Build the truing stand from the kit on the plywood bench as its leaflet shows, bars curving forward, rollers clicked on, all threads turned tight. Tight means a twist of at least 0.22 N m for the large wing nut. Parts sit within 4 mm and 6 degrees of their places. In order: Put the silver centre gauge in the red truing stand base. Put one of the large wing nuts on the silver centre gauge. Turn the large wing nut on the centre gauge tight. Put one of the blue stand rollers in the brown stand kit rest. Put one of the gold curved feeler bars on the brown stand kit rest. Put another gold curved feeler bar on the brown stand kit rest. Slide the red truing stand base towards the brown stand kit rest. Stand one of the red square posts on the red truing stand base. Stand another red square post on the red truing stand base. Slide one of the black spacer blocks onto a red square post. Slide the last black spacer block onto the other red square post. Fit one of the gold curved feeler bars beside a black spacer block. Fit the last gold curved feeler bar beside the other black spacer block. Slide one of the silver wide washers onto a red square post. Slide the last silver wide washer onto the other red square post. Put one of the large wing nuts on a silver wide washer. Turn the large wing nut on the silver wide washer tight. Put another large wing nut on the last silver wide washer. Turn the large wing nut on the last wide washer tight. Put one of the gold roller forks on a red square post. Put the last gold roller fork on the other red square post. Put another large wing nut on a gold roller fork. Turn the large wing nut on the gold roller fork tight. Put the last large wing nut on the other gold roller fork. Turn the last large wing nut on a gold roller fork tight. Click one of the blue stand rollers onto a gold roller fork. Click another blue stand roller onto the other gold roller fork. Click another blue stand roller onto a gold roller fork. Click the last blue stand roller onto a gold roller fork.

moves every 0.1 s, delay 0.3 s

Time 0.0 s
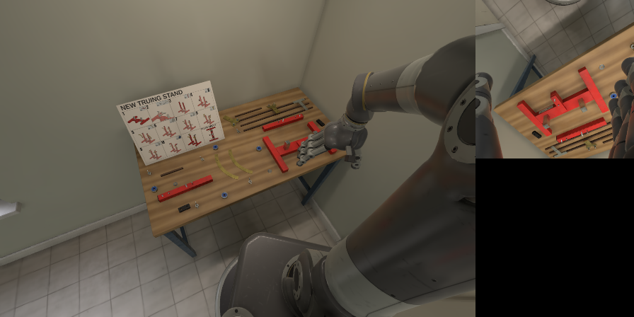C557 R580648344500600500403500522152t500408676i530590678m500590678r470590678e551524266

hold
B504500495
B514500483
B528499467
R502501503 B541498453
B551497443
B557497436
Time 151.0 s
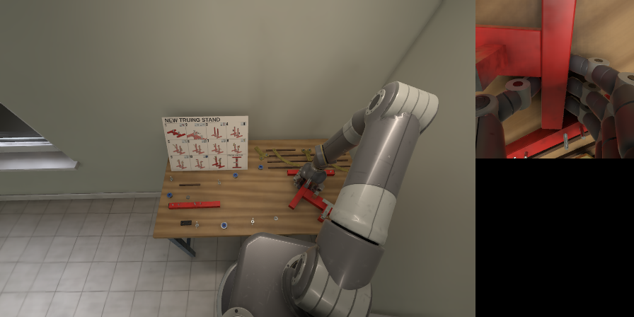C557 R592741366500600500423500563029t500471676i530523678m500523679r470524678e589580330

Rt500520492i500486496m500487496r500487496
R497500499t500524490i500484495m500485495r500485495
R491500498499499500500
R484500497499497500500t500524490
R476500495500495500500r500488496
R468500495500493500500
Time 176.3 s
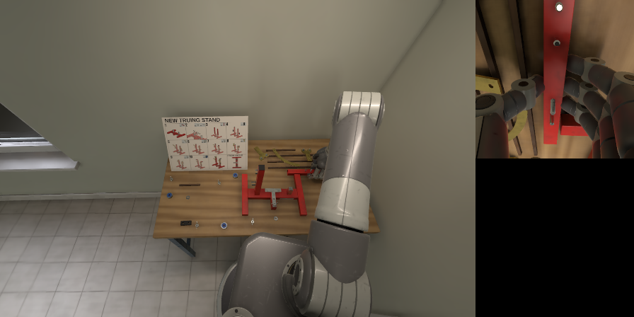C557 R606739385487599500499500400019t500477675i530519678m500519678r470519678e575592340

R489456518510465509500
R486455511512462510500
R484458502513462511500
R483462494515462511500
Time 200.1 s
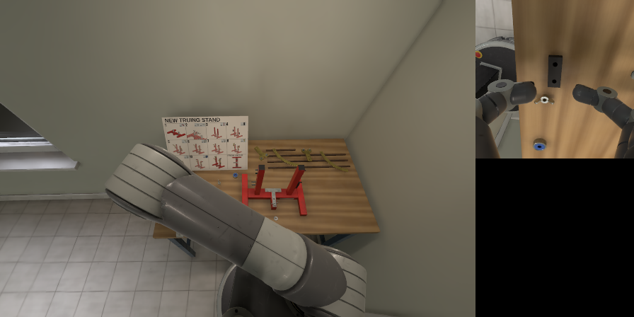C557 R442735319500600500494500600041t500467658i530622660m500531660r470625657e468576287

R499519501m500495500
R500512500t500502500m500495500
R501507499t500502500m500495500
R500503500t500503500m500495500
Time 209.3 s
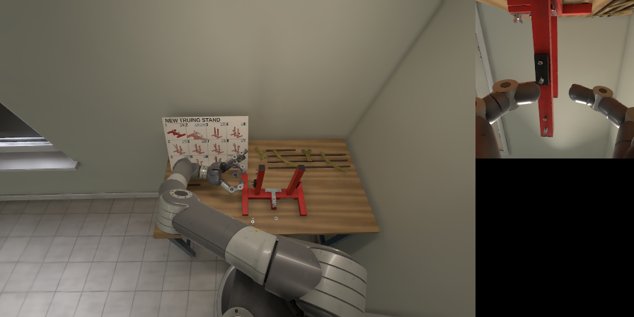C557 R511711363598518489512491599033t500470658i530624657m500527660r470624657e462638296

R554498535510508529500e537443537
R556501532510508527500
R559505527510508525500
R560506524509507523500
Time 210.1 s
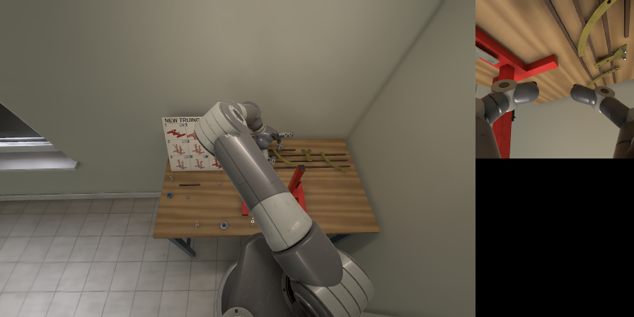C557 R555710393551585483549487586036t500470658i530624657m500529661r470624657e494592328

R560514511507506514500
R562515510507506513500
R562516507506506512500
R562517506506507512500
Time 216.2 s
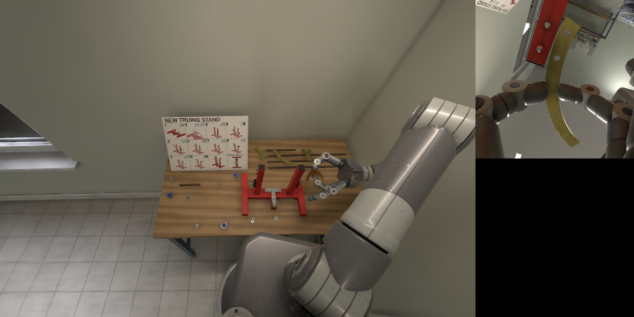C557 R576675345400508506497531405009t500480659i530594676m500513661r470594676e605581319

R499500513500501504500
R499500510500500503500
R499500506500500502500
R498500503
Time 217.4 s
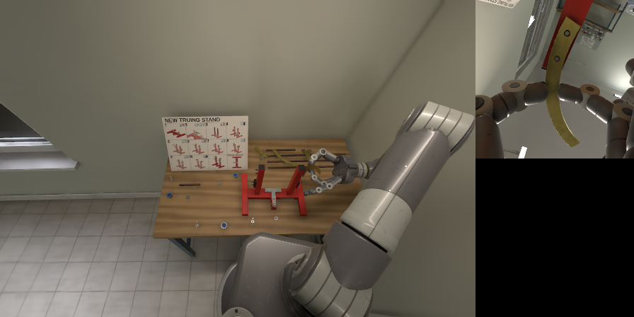C557 R573675351400502507494531405009t500480659i530594676m500513661r470594676e606585321

R496499500
R495500500
R495500500
hold
hold
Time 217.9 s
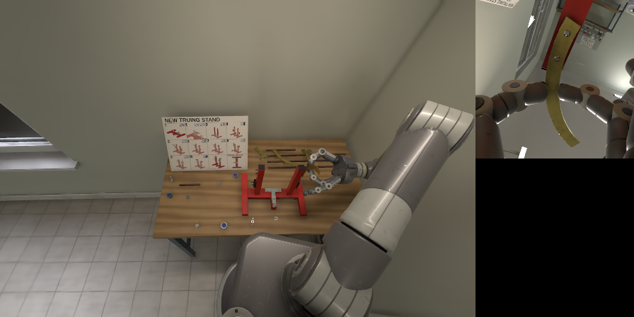C557 R573675351400502507494531405009t500480659i530594676m500513661r470594676e605585321

hold
Rt500504498m500493496
R499500500t500499500m500499500
Rt500498500m500502500
R500500500t500497500m500503500
R503500500t500496500m500505500
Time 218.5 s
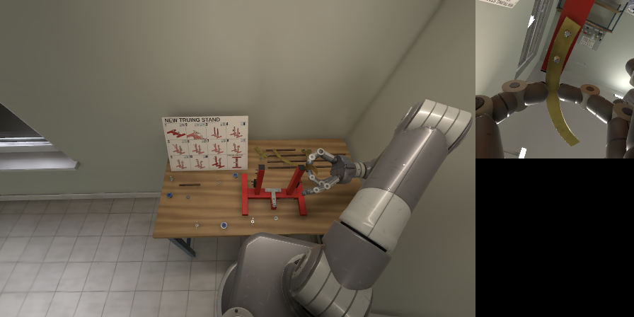C557 R571675351400502507494531405009t500480659i530594676m500513661r470594676e605585322

R506500499t500495500i500509496m500508500r500509496
R512500499t500498499i500517491m500506499r500519490
R518499499i500520488r500518490
R519499500t500501500i500516489r500516489
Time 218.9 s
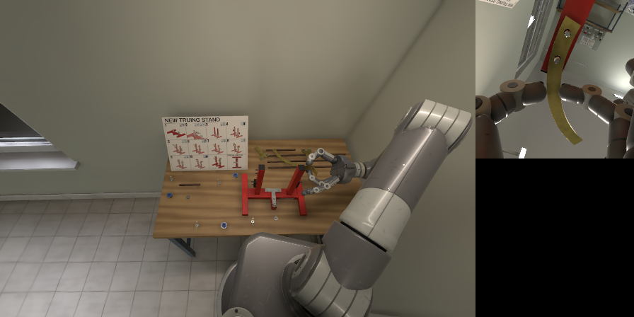C557 R572675351400502507494531405015t500478659i530594676m500516661r470594676e605585321

R517500500t500501500i500514490r500513491
R511500499i500510492r500510493
R506500499r500506495
R502500500
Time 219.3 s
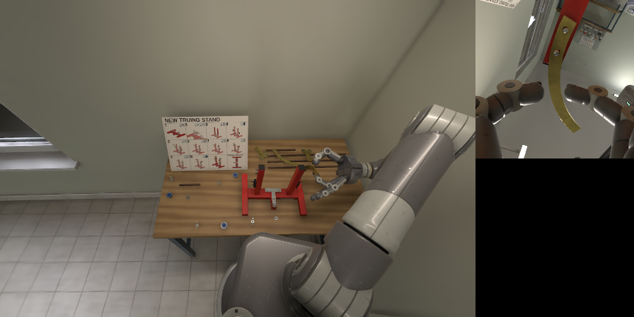C557 R578674351400502507494531405022t500476658i530614665m500521660r470613666e609586319

Rr500502498
Ri500501499
hold
R501499500502500499500t500496500m500504500
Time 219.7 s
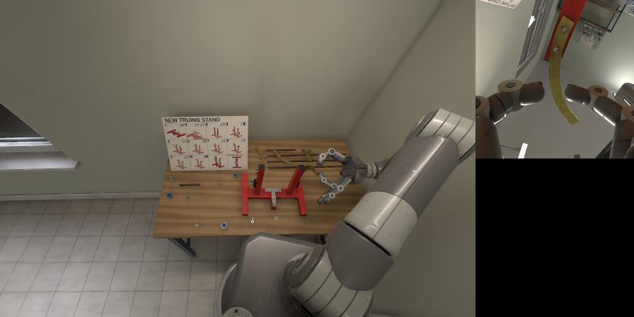C557 R582675350400502506494531405022t500476658i530624658m500522660r470623658e611587317

R502497500508499493500t500493500m500507500
R503495500515498485500e481471502
R502490500520496477500
R500485501523494471500
R496482501523492470500
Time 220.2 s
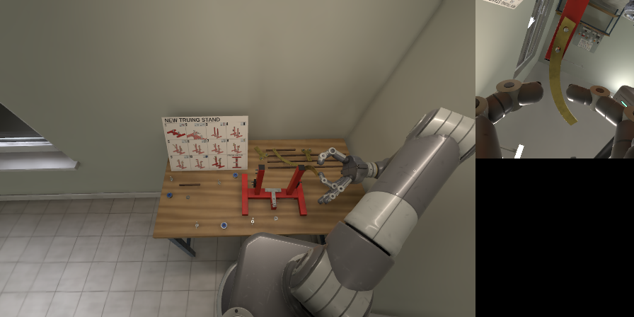C557 R582674351400506506496537407028t500473658i530625657m500525660r470625657e610585317

R493481501521490470500
R492482501519488470500
R490482500517486470500
R487482499515485470500
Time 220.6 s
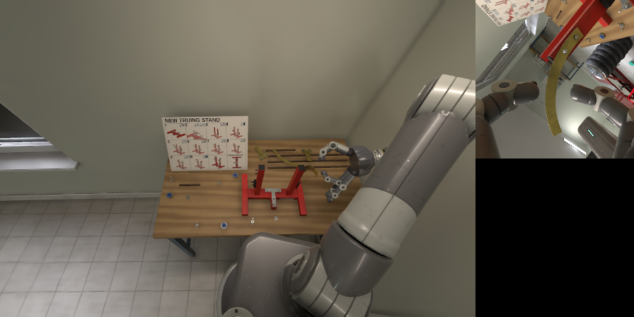C557 R582670351409542506523562425035t500470658i530625657m500528660r470625657e593563315

R485482499514483470500
R483483498513480470500
R481485497512477469500
R479487497511474468500
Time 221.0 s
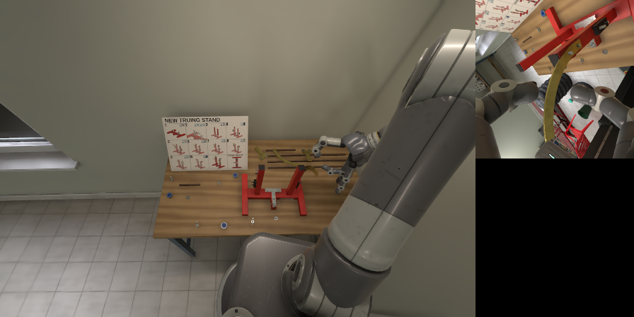C557 R579663351435576507564559451035t500469658i530625657m500528660r470625657e570540302

R478489496508472469500
R479492496506472470500
R481496497503472471500
R482499496501473473500
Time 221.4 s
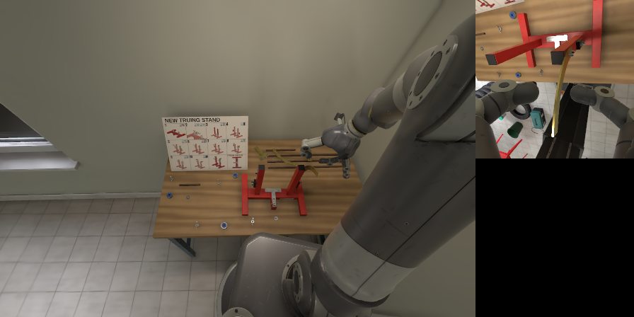C557 R571656350474596508596527488036t500469658i530625657m500529660r470625657e552527278

R484503496499473474500
R487505496497474474500
R489508496495474472500
R492512496493474470500
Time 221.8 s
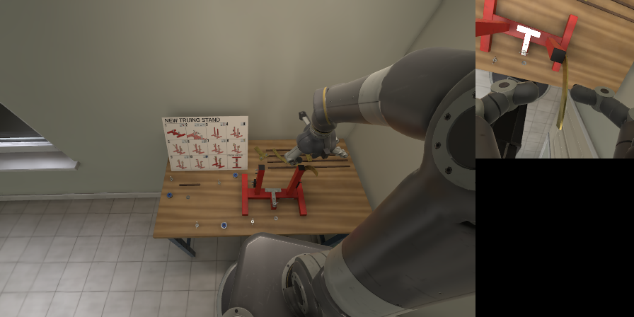C557 R563654348512599511594485530036t500469658i530625657m500529660r470625657e547524264

R495515497492475469500
R499517498491477467500
R503516499490479467500
R504514501490483470500
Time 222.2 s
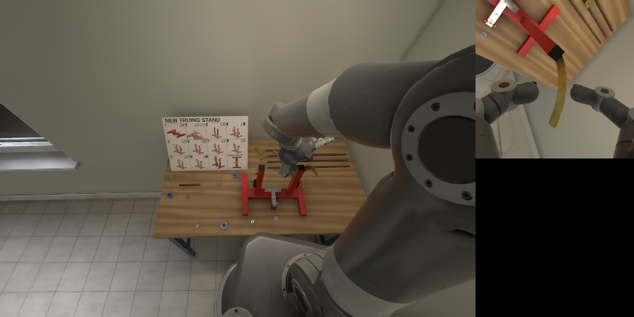C557 R559657346545588517562456565036t500469658i530625657m500529660r470625657e542525269

R505510501492488475500
R505507501495493482500
R503504500497496489500
hold
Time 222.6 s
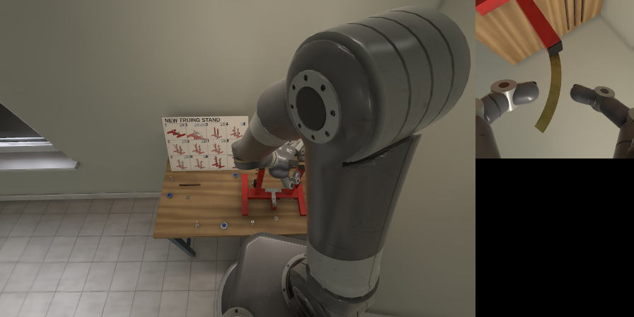C557 R560663346574562525514449585036t500469658i530625657m500529660r470625657e526532287

R501500499
hold
hold
hold
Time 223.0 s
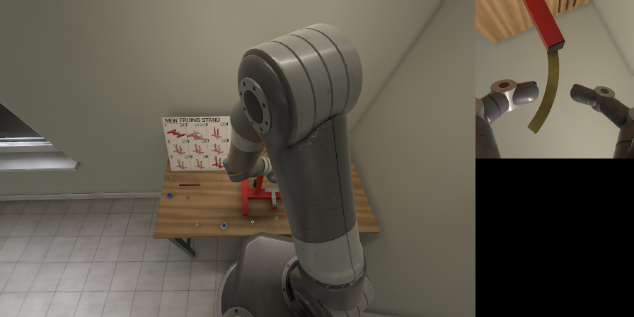C557 R561665347582550528499453588036t500469658i530625657m500529660r470625657e518538295

R510506503t500506500m500497500
R520511506t500507500m500495500
R521512507m500495500
R516509505m500495500
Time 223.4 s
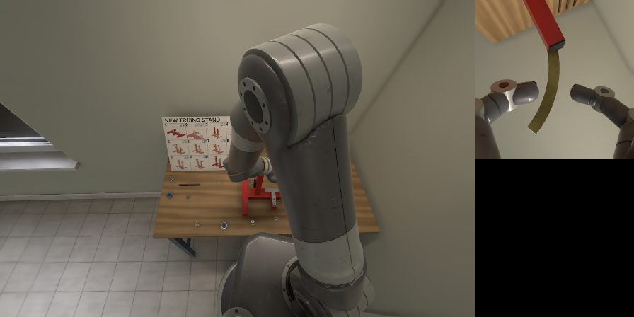C557 R562665347582550528499453588035t500470658i530625657m500528660r470625657e518538295

R509505503t500502500m500495500
R505503501t500502500m500495500
Rt500503500m500495500
R501500500t500503500m500495500
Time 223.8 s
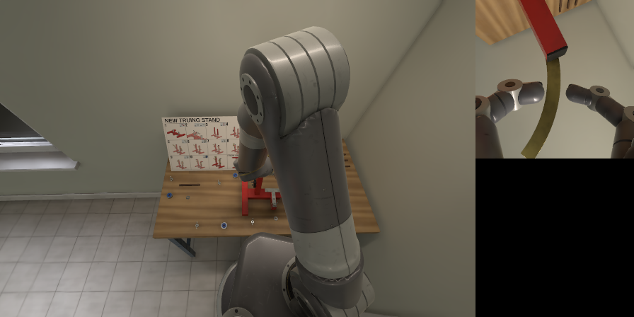C557 R570670349582550527499453588023t500476658i530625657m500523660r470625657e518541300

Rt500504500m500495500
Rt500504500m500495500
Rt500504499m500495500
Rt500500499m500498499
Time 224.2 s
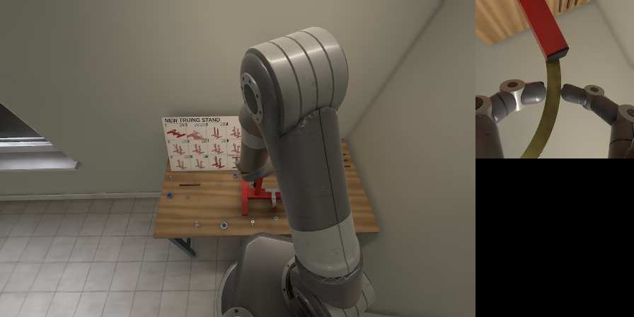C557 R571670349582550528499453588015t500478658i530625657m500517660r470625657e518542301

Rt500502498i500496504m500495497r500496504
Rt500503498i500493506m500494496r500493506
Rt500505498i500493506m500493497r500493506
Ri500492506r500492506
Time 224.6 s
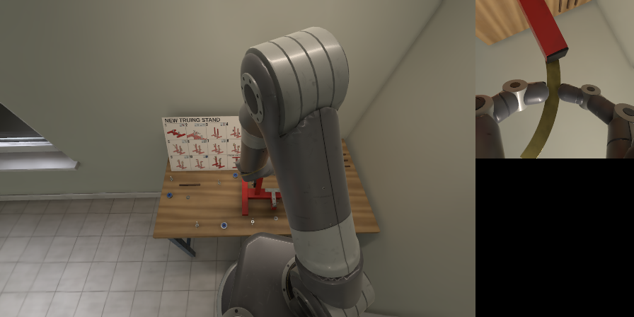C557 R571670349582550528499453588009t500481658i530625657m500514660r470625657e518541301

Ri500492506m500492496r500492506
R500500501499500500500i500492506r500492506
R500500502497500500500t500505497i500492505r500492505
R502500502496500500500i500492505r500492505
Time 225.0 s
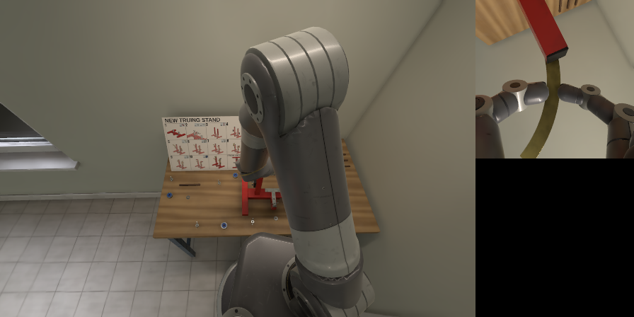C557 R571670349582550528499453588009t500481658i530616664m500513660r470616664e518541301

R503500501i500492505m500491495r500493504
R505500500i500492505r500492504
R507500500t500506497
R509500500r500494503
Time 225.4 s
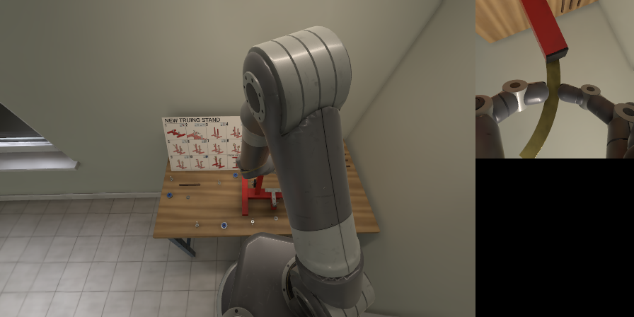C557 R571670350582551526499456590009t500481658i530606671m500513660r470606671e519541301

R510500500i500499500r500494502
R510497499m500490495
R509492499i500499500
R507484506t500507496i500497501
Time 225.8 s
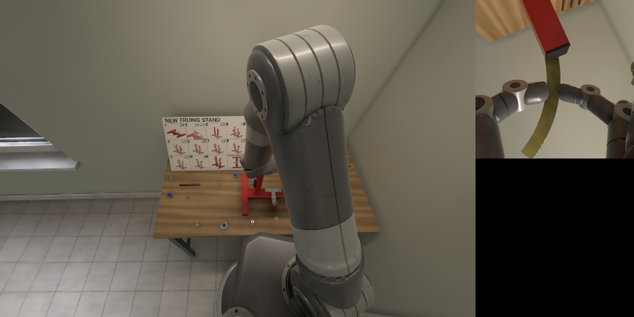C557 R574670350582551526499456590009t500481658i530599675m500513660r470598675e520541302

R503476516499502500500
R492471528499503499500i500497501m500489494
R479469538499503499500t500508495m500488493
R465473540499503499500
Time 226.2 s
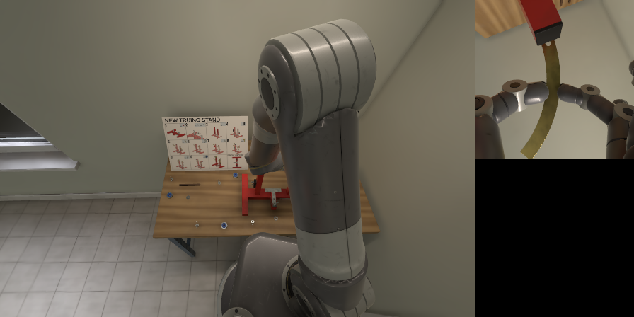C557 R578665352582551525499456590009t500481659i530597675m500513660r470594676e523539299

R455481535499503499500
R447493526499502499500
R442504517499501499500
R441514506499501499500
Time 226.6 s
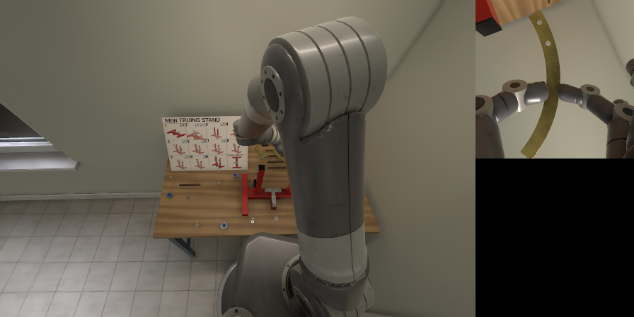C557 R567653367584551520503458591009t500481659i530595676m500513660r470594676e523537297

R444522497500501499500
R448528490
R451533484
R456537478
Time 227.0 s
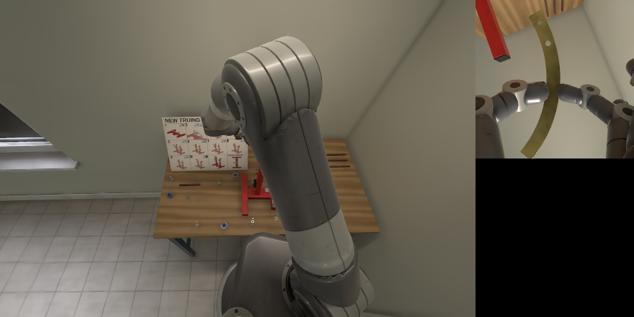C557 R542656373585550517505460591009t500481659i530595676m500513660r470594676e512545302

R462540474
R469543470
R475545467
R485543467501499501500
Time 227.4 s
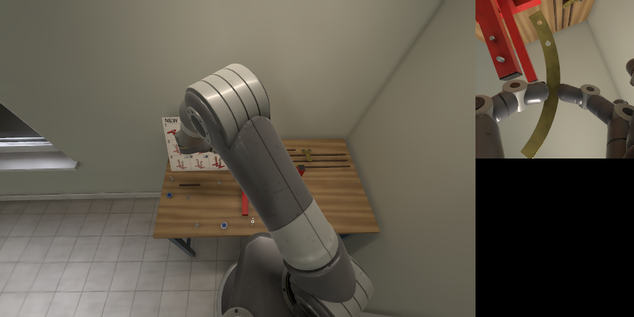C557 R521671365585550517505459591009t500481659i530595676m500513660r470594676e499556306

R495538470501498501500
R505528476
R511517484501499501500
R510508492501498501500
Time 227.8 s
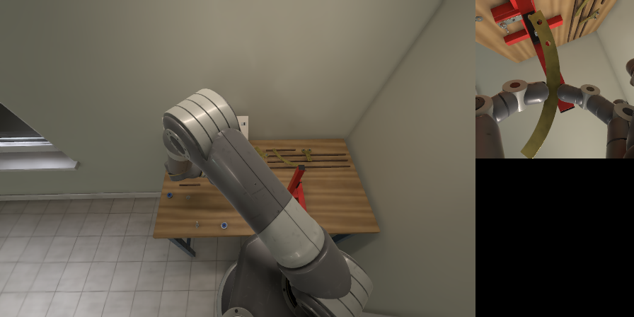C557 R511690351585549519504458591009t500481659i530595676m500513660r470594676e488567308

R506502497
hold
hold
hold
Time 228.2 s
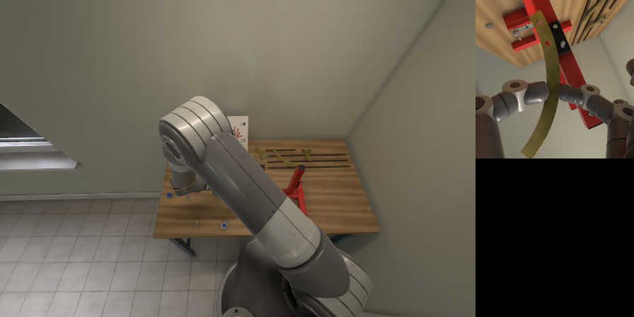C557 R515697345584549522502457590009t500481659i530595676m500513660r470594676e484571308

hold
R500500507499502497500
R501500512499504494500
R501501513499504493500
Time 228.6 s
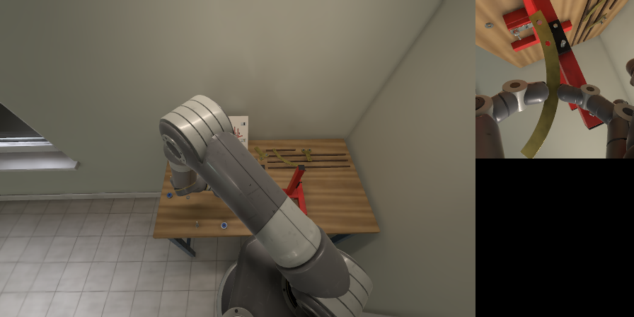C557 R515697345584550522502457590009t500481659i530595676m500513660r470594676e485571308

R501500510500503494500
R502500505
R502500503500500499500
R503500501500500499500
